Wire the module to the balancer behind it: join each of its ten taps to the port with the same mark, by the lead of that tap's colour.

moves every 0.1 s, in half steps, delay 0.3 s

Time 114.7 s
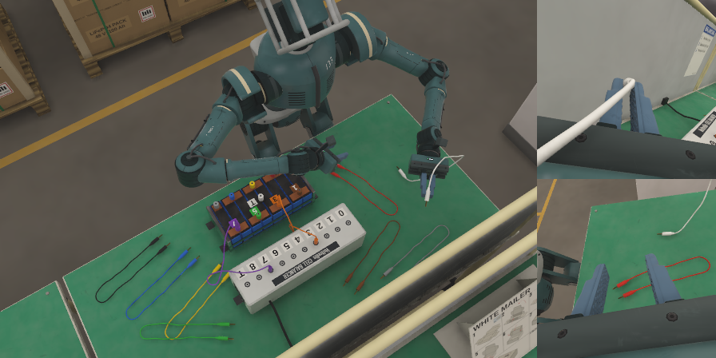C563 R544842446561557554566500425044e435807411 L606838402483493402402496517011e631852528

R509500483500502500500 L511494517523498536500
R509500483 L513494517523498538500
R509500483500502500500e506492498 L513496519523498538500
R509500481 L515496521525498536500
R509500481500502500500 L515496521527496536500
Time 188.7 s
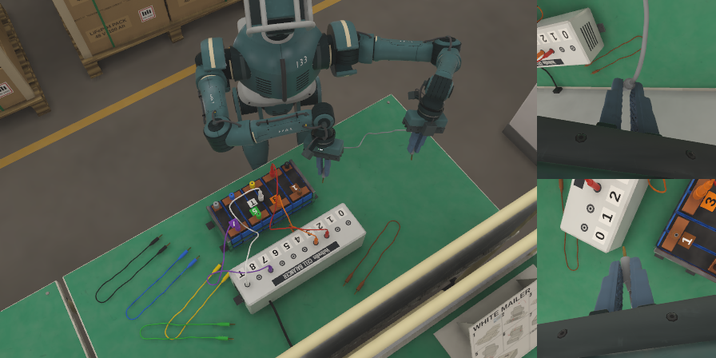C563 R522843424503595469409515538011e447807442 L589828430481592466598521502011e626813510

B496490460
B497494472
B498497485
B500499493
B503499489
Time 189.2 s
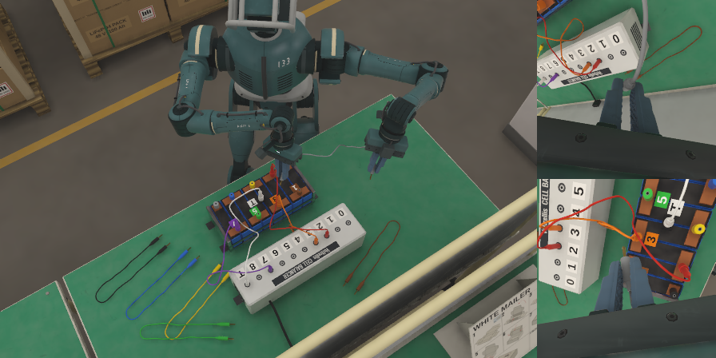C563 R495843423497595469417515554011e425807454 L562828417475592470597521485011e613813489

B505499476
B507497462
B509496450
B511496441
B512495434
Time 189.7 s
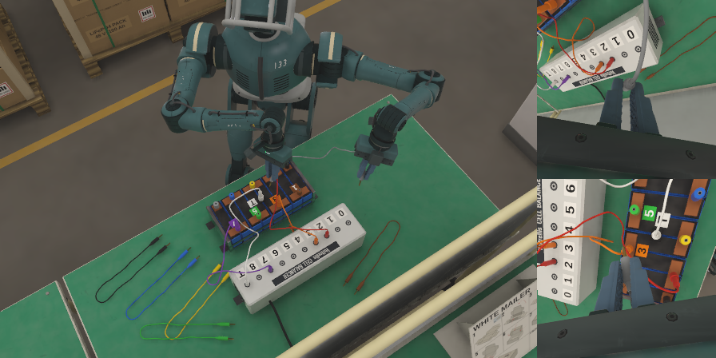C563 R486843421494595469421515560011e418807457 L553828410472592472595522478011e608813478

B512495428
B513494425
B513494425
B513495428
B512495433
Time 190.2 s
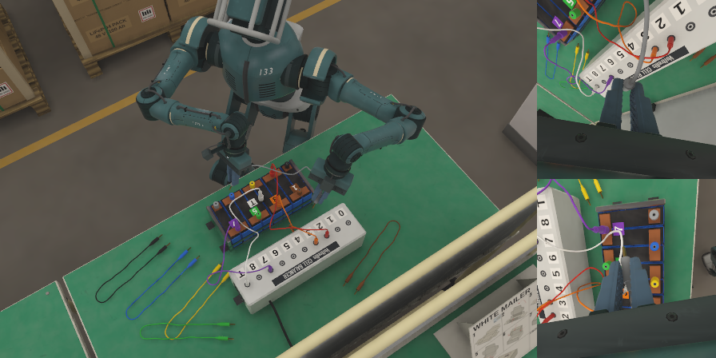C563 R453843419487595471439515578011e396807471 L514828392466592480586522454011e585813443

B511496439
B509496448
B507497459
B505498471
B503499484
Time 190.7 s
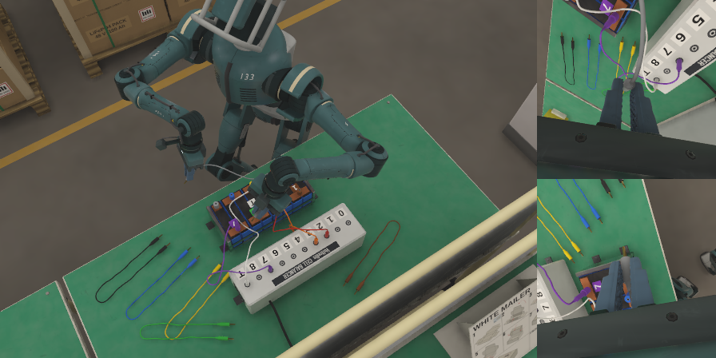C563 R421843425480595476460515590011e379807489 L474828383463592488573521435011e556813416

hold
hold
hold
hold
hold
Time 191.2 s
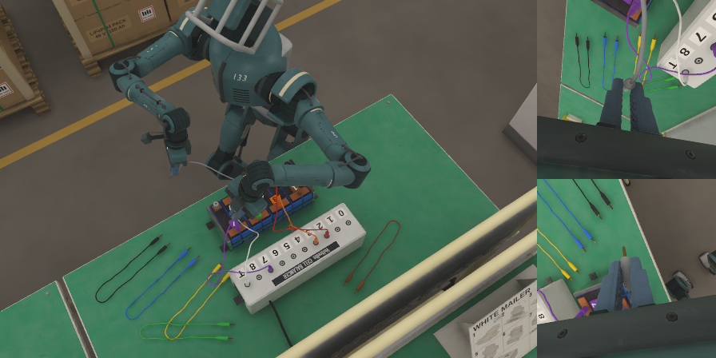C563 R414843427479595477465515592011e376807494 L465828383462592490569521431011e548813411

hold
hold
hold
hold
hold
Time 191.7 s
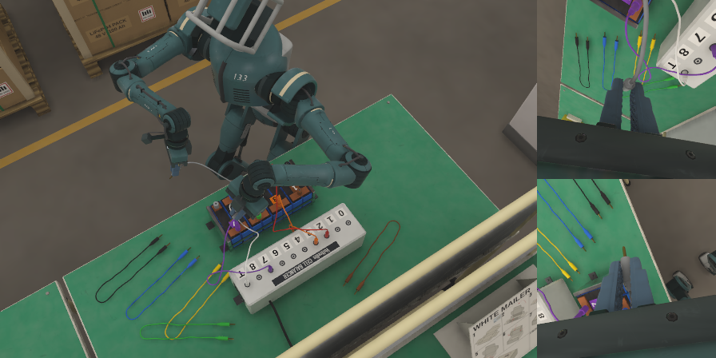C563 R414843427479595477465515592011e376807494 L465828383462592490569521431011e548813411

hold
hold
hold
R510502501505506490500 L512502477506478494500
R520506501507512480500 L524506452513456489500
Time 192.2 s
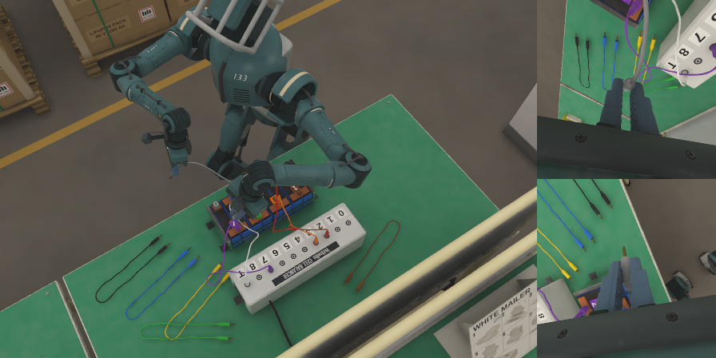C563 R414843427479595477465515592011e376807494 L465828383462592490569521431011e548813411

R528510500510516473500 L531510434519438487500
R534512498510520467500 L533514428523428486500
R538514497511520465500 L535518428525422488500
R540516495509520465500 L533522432527422492500
R543514491509520465500 L530524440528422498500
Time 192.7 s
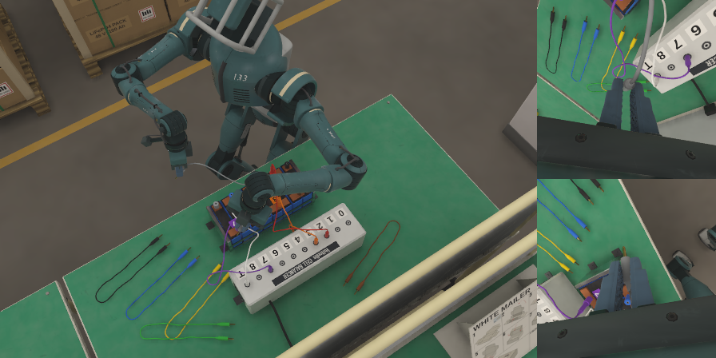C563 R420845428495599485479514597011e377811492 L471830370475596490593521469011e543811408

R547514489509520465500 L530526446530422502500
R543520493508520467500 L534532444528422506500
R534528498508518469500 L539540439527424510500
R526534502510514471500 L541548437527424514500
R522536500510512471500 L538558443531428518500
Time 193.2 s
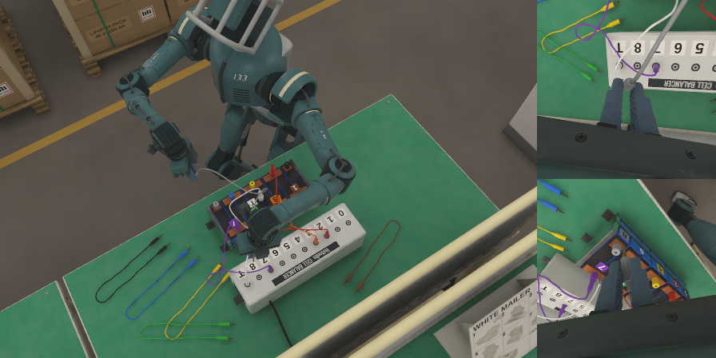C563 R432849426526596492502508600011e379820490 L480837354479598502587518546011e536812406

R528520474504512468500 L514566475540438527500e502522500
R534510448498512468500 L487570509544450535500
R530534452496508478500 L478574526532470528500
R518564469497504488500e514536499 L480576531519486517500
R507550486498502494500 L478554532509496509500
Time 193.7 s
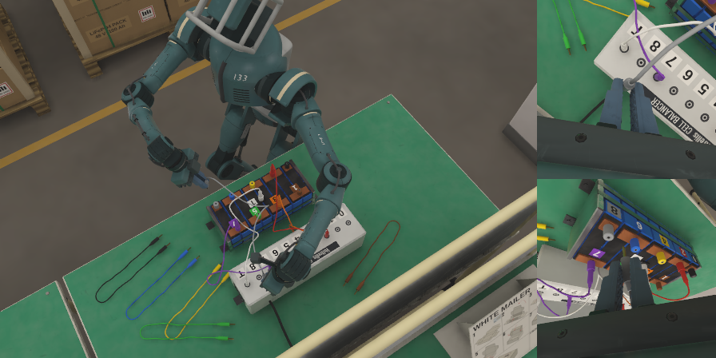C563 R440856420552585492515500599011e381832490 L485853344455588515541505591011e536818405

L479526535
L486508523
hold
L500500502500500500500
hold
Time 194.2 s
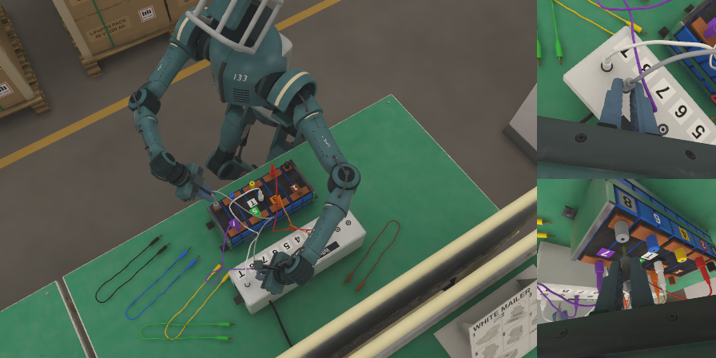C563 R442865416557582490517500598011e383837489 L480865352446582520534500594011e543823408

L500498500
hold
hold
L500500498
hold
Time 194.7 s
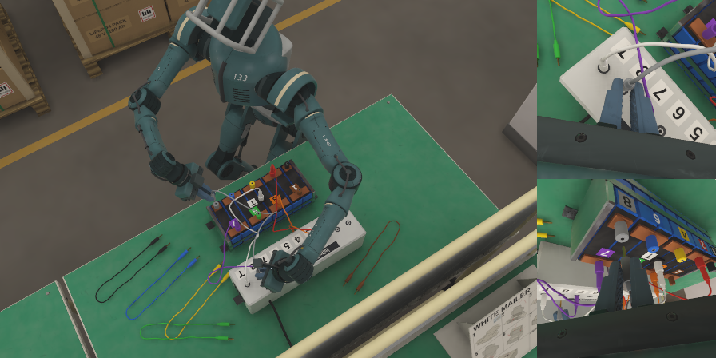C563 R442865416557582490517500598011e383837489 L480865352446582520534500594011e543823408

L500500498
hold
hold
hold
hold
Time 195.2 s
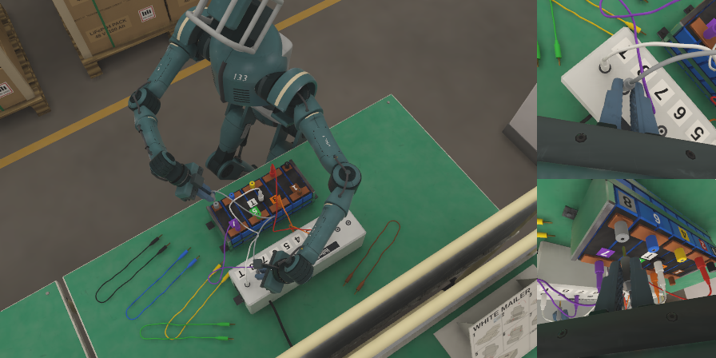C563 R442865416557582490517500598011e383837489 L480865352446582520534500594011e543823408

hold
hold
hold
hold
hold
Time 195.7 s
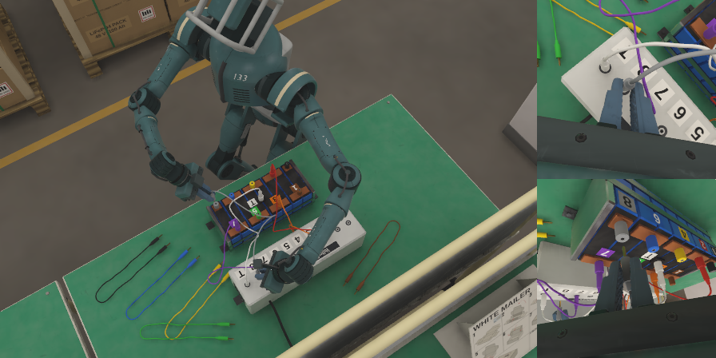C563 R442865416557582490517500598011e383837489 L480865352446582520534500594011e543823408

hold
hold
R504510498 L502510502
R506518498 L502522504
R504518498 L502522504
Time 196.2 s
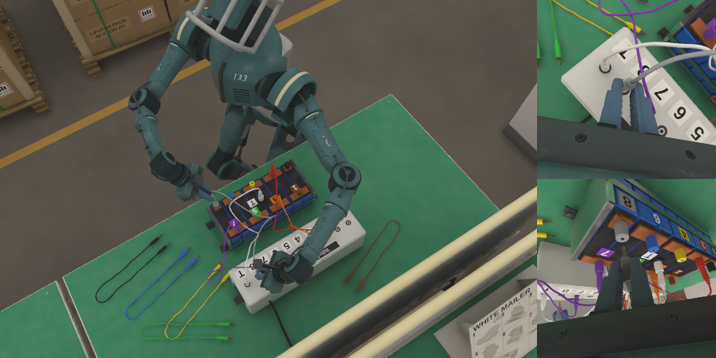C563 R442865416557582490517500598011e383837489 L480865352446582520535500594011e543823408

R500514500 L500514502
R500512500 L500510500
R500510500 L500510500
R500510500 L500508500
hold
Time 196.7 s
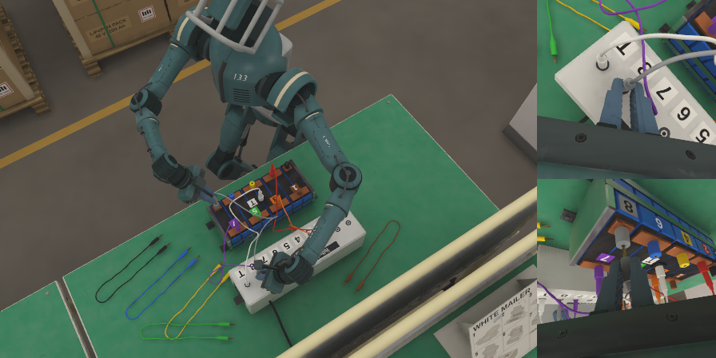C563 R443868416557582490517500598011e384839490 L480869353446582520535500594011e544824408

hold
hold
hold
R502510500 L500510500
R500518500 L500520500
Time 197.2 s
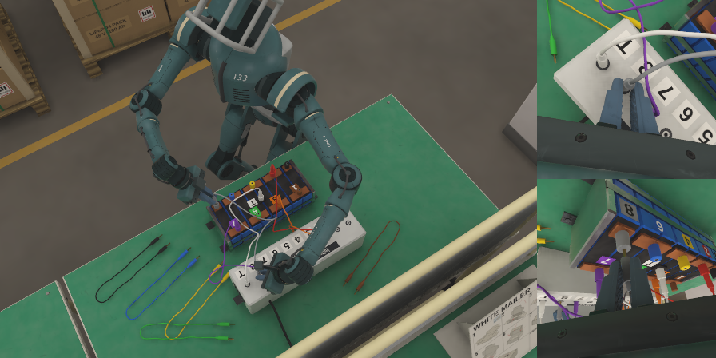C563 R443869416557582490517500598011e384839490 L480870352446582519534500594011e544825408

R500526500 L500528500
R500530500 L500534500
R500530500 L500534502
R502536498 L500542500
R502534498
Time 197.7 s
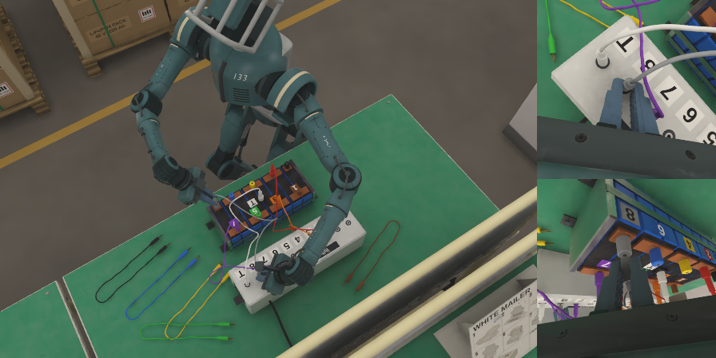C563 R443871416557581489518501598011e384841490 L480872352445581519534501594011e544825408

R500528500504500504500
L500532502
hold
hold
hold
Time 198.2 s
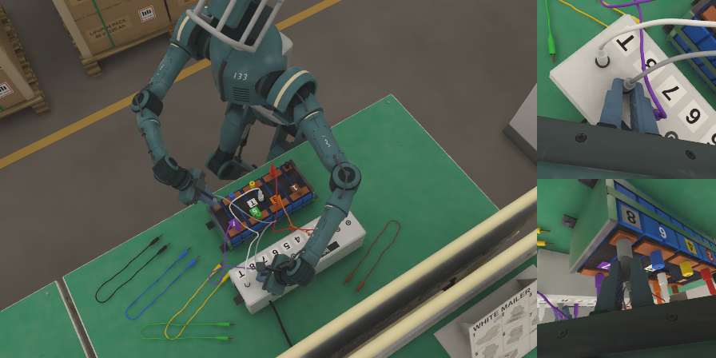C563 R443872416558581488518502598011e384842491 L480874352444581519534502594011e544826408

R500516500 L500518500
R502506500 L500506500
R502500500 L500500500
R500498500 L500498500
R500496500 L500496500
hold
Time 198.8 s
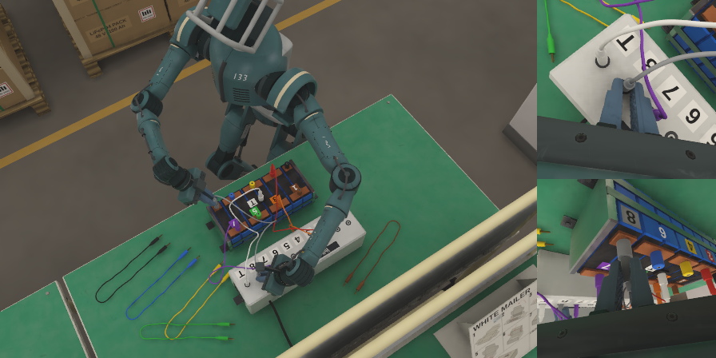C563 R443872416557582489518500598011e384842490 L480874352445581520534500594011e544826408

hold
R500496500500500500510 L500496502500500500510
hold
hold
hold
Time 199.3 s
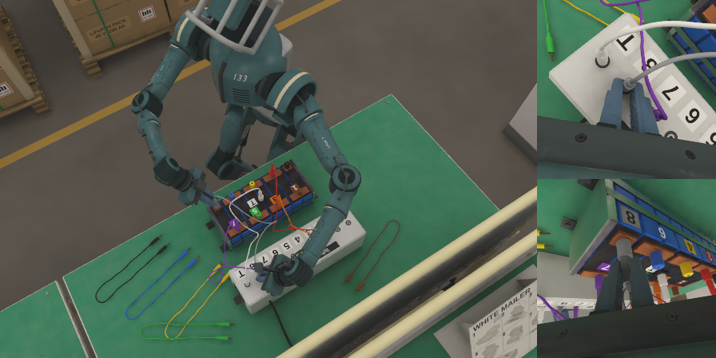C563 R443872416556582490518500598011e384841490 L480874352446582520534500594011e544826408

R490488501 L510488495
R473462506 L527462490
R457446519 L548448479492510493500
R445446536502498500500 L569454465479526484500
R447462544504496502500 L573476461467542480524
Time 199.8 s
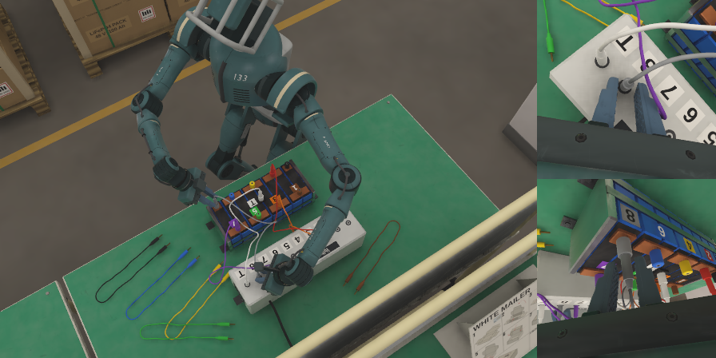C563 R442870416556582490518500598021e383839490 L482871352446582520535500594021e544825408

R465484544504494502500e464492527 L565502465460556477500
R479496535 L554516472457564479500
R482496525 L548516479459566483500
R485492517502498500500 L545512487459568489500
R487488513 L543510491461570491500
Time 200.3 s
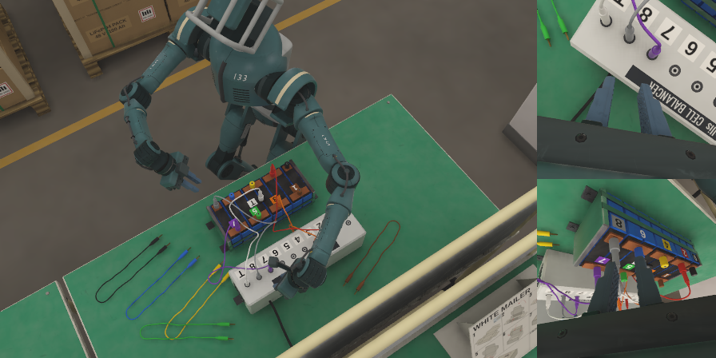C563 R430860426555583493515498599021e373836497 L499864343466593512566515574037e542821407

R489486509500498500500 L541510493462572495500
R489488509 L534512494464572497500
R489492509 L530512496468564500500
R491494507 L524512498474550502500
L514510497482532503500
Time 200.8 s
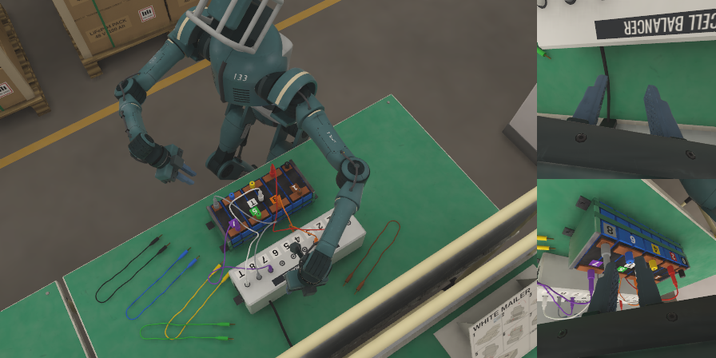C563 R426857430555583494514498599021e370835500 L510867340476597494596524510045e553821413

R500500502 L506504498492514501500
hold
hold
hold
hold
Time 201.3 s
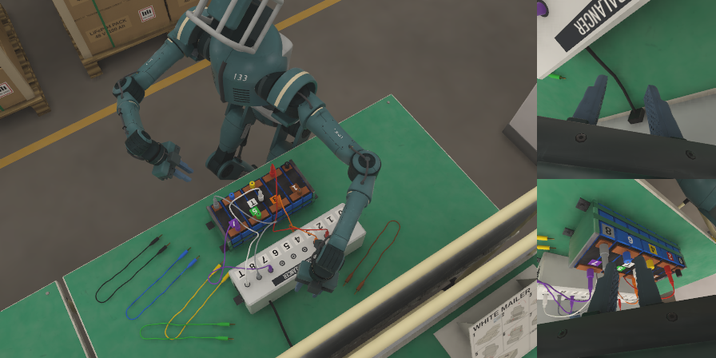C563 R425856431555583494513498599021e369835501 L515869339472595486594524474045e558821417

hold
L500502502
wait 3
B496501502
B484504508
B469508515
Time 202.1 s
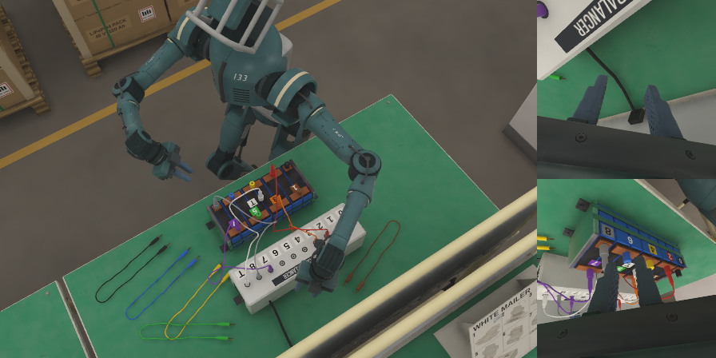C563 R425856431555583494514498599021e369835501 L515870340472595486594524474045e558821417

B457512520
B453513521
B459511519
B471507514
B487503506
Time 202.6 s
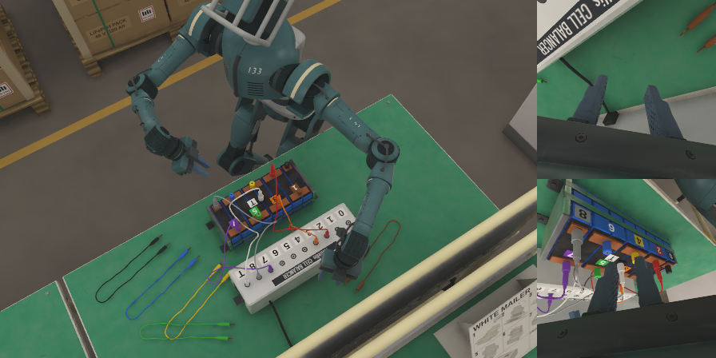C563 R445856439556583497508498600021e385835505 L540870352473595484595524480045e578821432

hold
hold
hold
hold
hold
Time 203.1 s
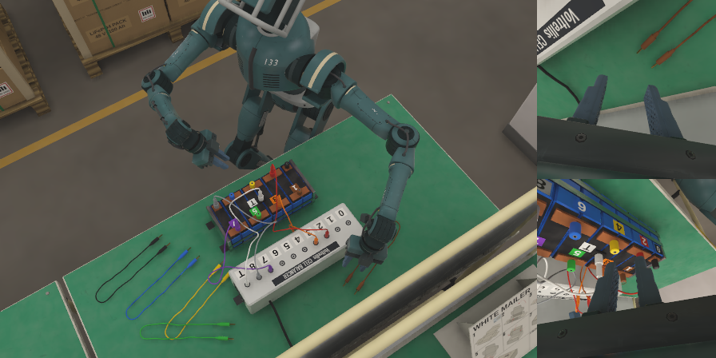C563 R453856442556583499506498600021e392835507 L550870358473595484595524482045e587821439

hold
R496496506 L512510497490520501500
R491494511 L526518496480540505500
R487492515 L534524496473550506500
R485490519500498500500 L536526497467556510500
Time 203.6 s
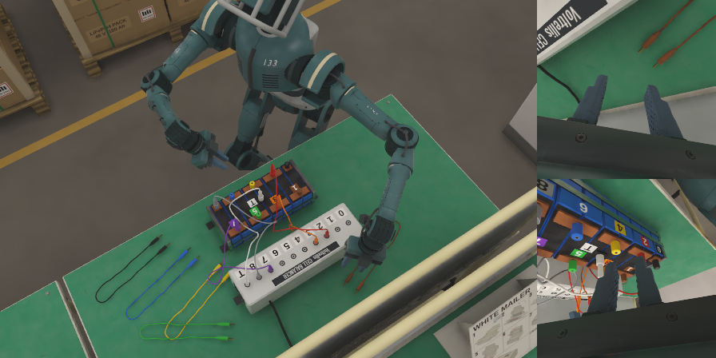C563 R453856443556583499505498600021e391835507 L551870358472594482594523476045e588821439

R485488519 L534528502465558512500
R485488519 L529526508465554514500
R485490519500498502500 L525526514465548516500
R485490519 L521526516465542518500
R487488519 L515530515466538522500
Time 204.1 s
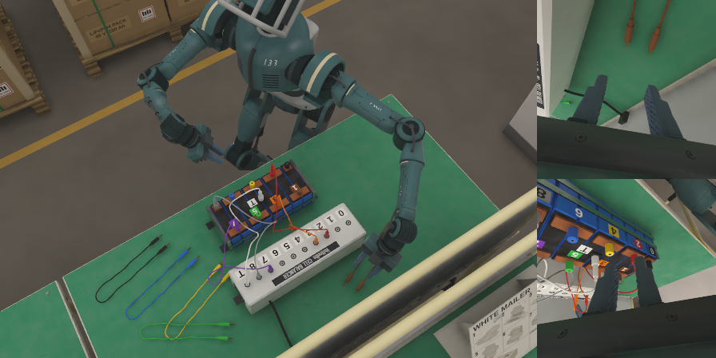C563 R449853447556583499505498600021e388835511 L560877358453584474568516428045e594821446

R485490519 L505538512470536524500
R485490519500498500500 L477552514476534524500
R485492519 L453564515482530525500
R489494513 L456558505491520517500
R495496508 L472544494
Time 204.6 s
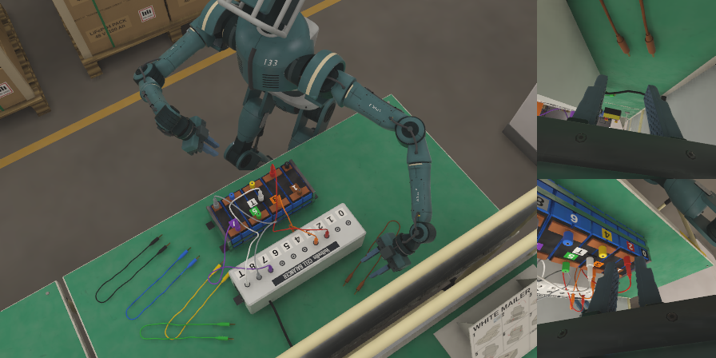C563 R444850453555584499504498600021e384835515 L562888362428564474536502407045e593823445

R498498504 L486522493498502502500
hold
L500498498
hold
hold
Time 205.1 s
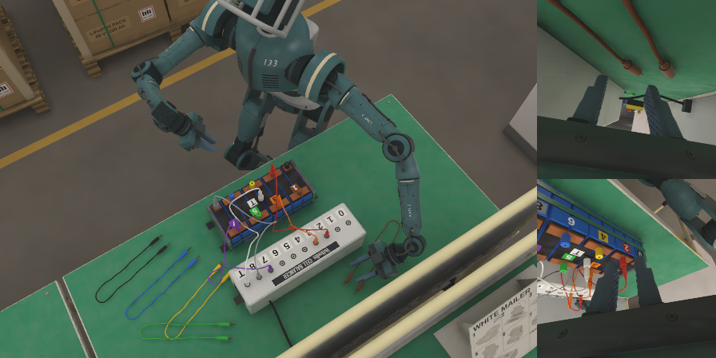C563 R443849455555584499503499600021e383835517 L555897362421557477527500404045e586830439

hold
hold
hold
L498500500
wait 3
L486512493502498500500
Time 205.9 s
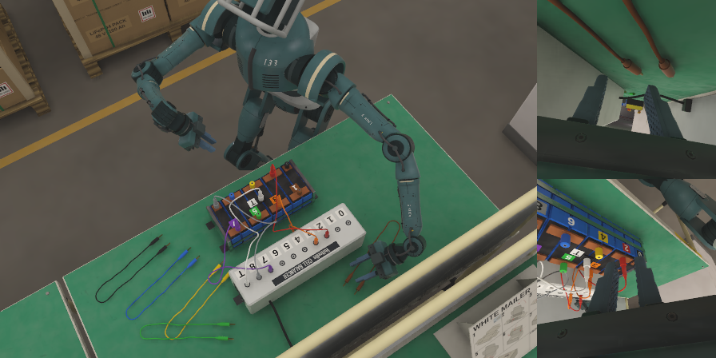C563 R443849455555584500503498600021e383835516 L555897362421557477527500404045e586830439

L475526488502496500490
L477530490
L488526495
L494518498
L498512500
hold
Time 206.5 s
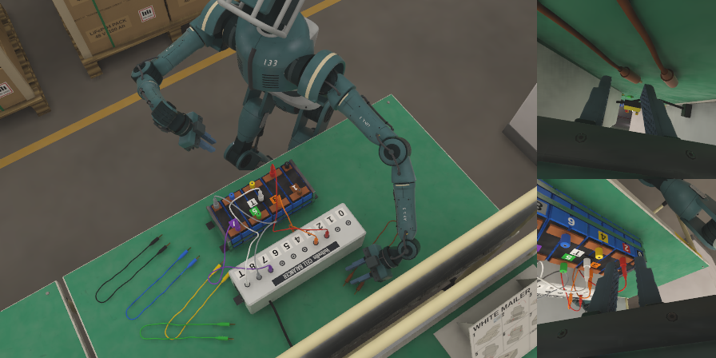C563 R443849455555584500503498600021e383835516 L551902360422557477529501404035e583834437

hold
hold
L500502500500500498466
hold
hold
L500502502
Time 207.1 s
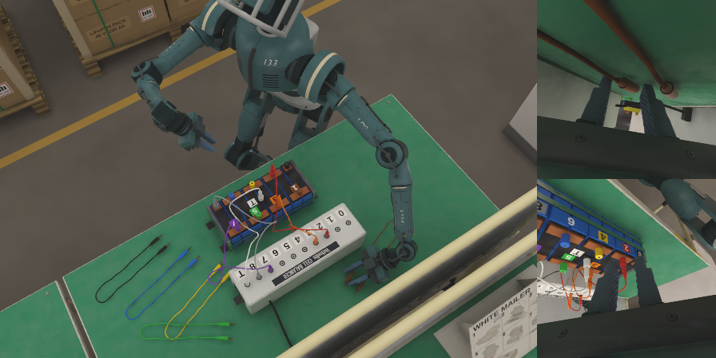C563 R443849455555584500503498600021e383835516 L551904360422557476529500404034e582834436

hold
hold
hold
hold
R498498502 L504472498500502494500
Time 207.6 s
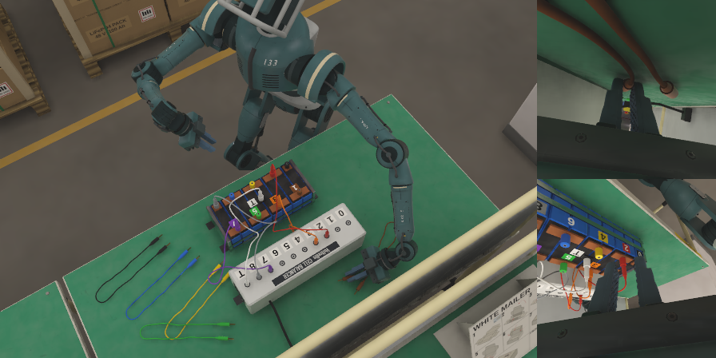C563 R443849455555584500503498600021e383835516 L551904360422558476529500404011e582834436

R496496506 L508440495499506484500
R493494510 L519430491492516467500
R493494510500498500500 L525440490487526453500
R491496509 L525446494480538446500
R491496509 L522446504476550444500
R491494511 L517444513476560446500
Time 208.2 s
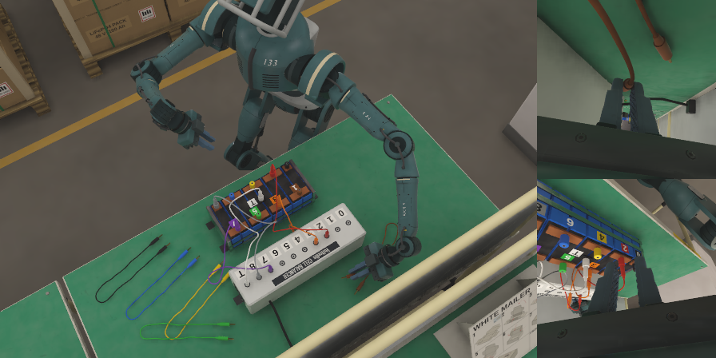C563 R442848456555584500503498600021e382834518 L554891358434573481517490402011e587826439

R493494512 L513446519476568450500
R493496510 L509448521475570456500
R493496508 L507448521475570458500
R493496510 L505450518473570460500
R493494510 L503454514469572464500
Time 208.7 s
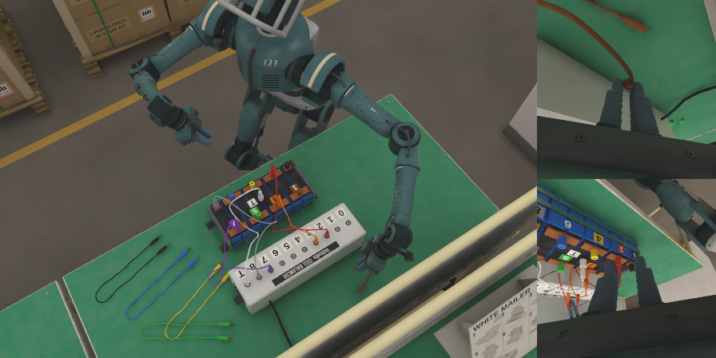C563 R439847459555584500502498600021e380834520 L558876362467594489453473416011e590821442

R493494510 L499458514466572467500
R493494510 L497462518466570469500
R491496509500498502500e498500506 L488466525464572473500e533508542
R491496511e491492511 L479468537462572477500
R493494512 L464468558461572483500
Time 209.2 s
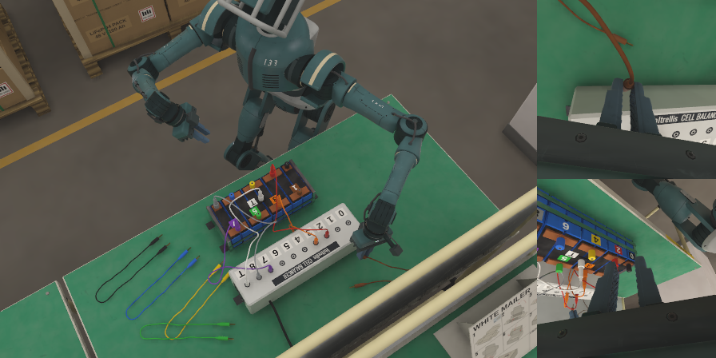C563 R437845462555584500502498600021e379834522 L558864367489596474406481473011e596820449

R491494511 L452476577463570489500
R491494511 L450510579470556496500
R493494512 L453544569480540501500e523514564
R496498506 L462546553490520501500e513510541
R498500502 L473528540498506502500e506506523
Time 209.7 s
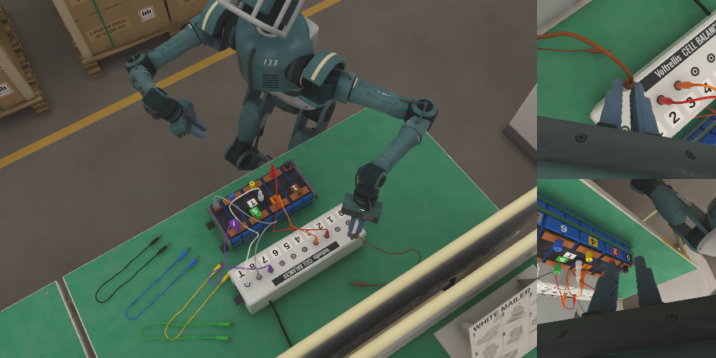C563 R435844465554584500501499600021e377833525 L548859383478584451408498538011e606823468

L486510523
hold
hold
L500500500
hold
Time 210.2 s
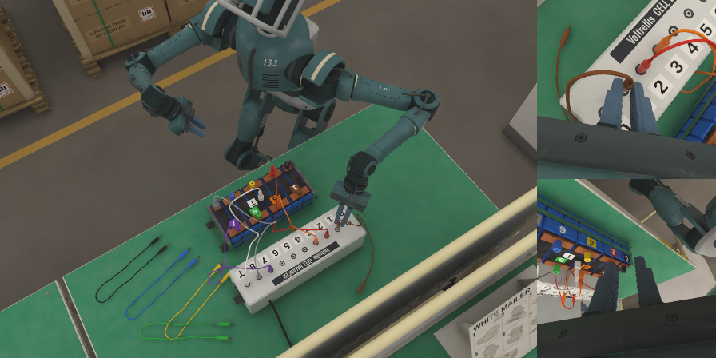C563 R434843466554584500502498600021e376833525 L542865392473582450412499547011e608825474

hold
hold
hold
hold
hold
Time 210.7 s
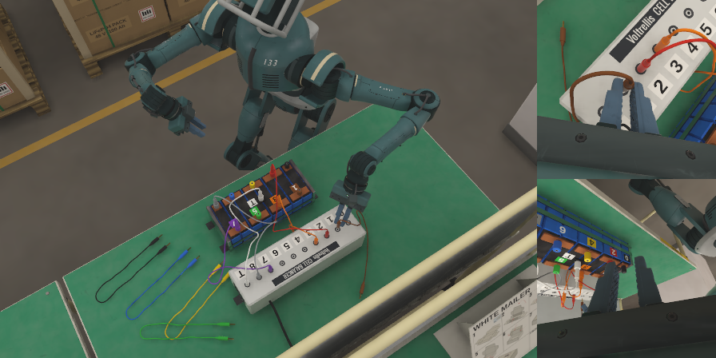C563 R434843466554584501502498600021e376833525 L542865392473582450412499547011e608825474

hold
hold
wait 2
L500508502
L500514502
L500514502
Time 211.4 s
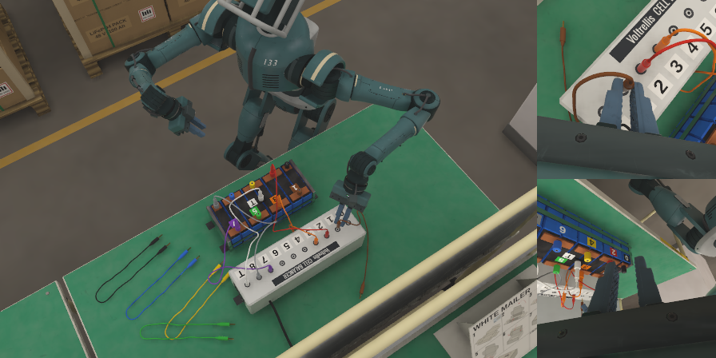C563 R434843466554584501501498600021e376833525 L542865392473582450412499547011e608825474

L500512500
L500512500
L500510500
L500506500
hold
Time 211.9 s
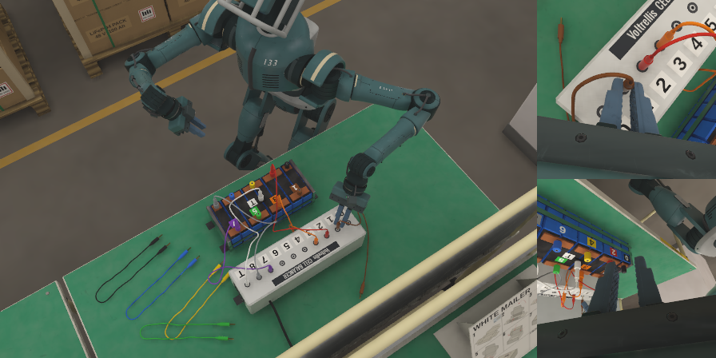C563 R434843466554584501501498600021e376833525 L542869392473582450412499547011e609824474

hold
hold
L500510500
L500520500
L500526500
L500526500
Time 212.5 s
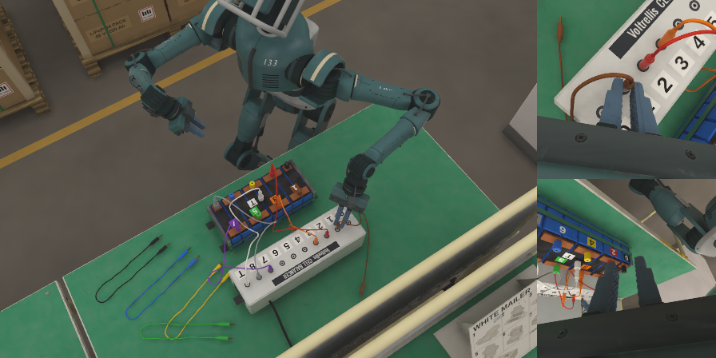C563 R434843466554584501501498600021e376833525 L542870392473582449412499547011e609824474

L500530500
L500532500
L500534500
hold
hold
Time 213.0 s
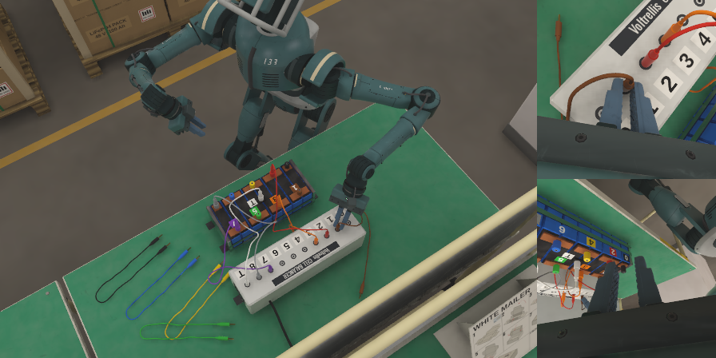C563 R434843466554584500501499600021e376833525 L542873392472580447412500547011e609824475

L500520500
L500506498
L500502498
L500498498
hold
hold
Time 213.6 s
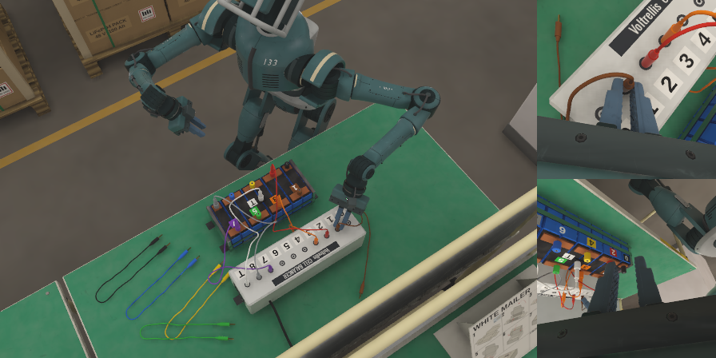C563 R434844466554584501502498600021e376833525 L542873392472581449412499547011e609824474

L500498498500500498510
hold
hold
hold
L503490508e503506510
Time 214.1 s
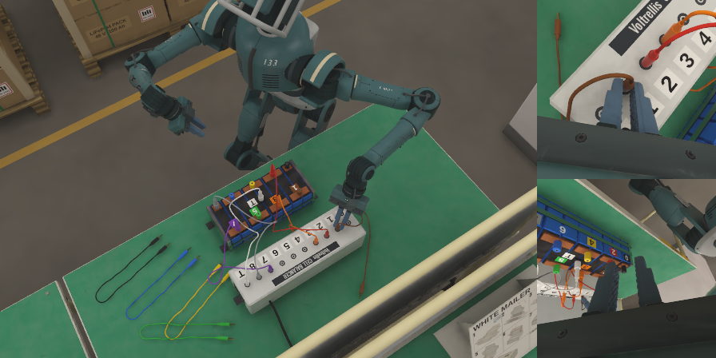C563 R434843466554584500502498600021e376833525 L542872392473582449412500547018e608823474

R500500500 L509470521e508510527
R500498502 L518450523502496500500e506508527
R498498504 L527434514506488500500e503502514
R494498506 L533438490512474501524e497498486
R494498506 L537454459520458503500e486490447
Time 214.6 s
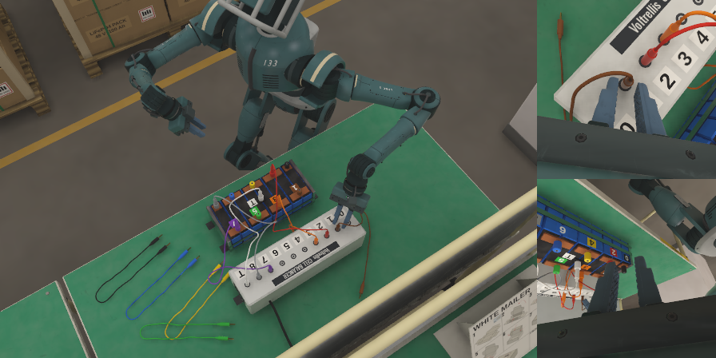C563 R434843466554584501501498600021e376833525 L544868394473582450411500546021e609825478

R496498506 L532476448522456506500
R496498504 L523490456518462505500
L516496473512474503500
L507498488
hold
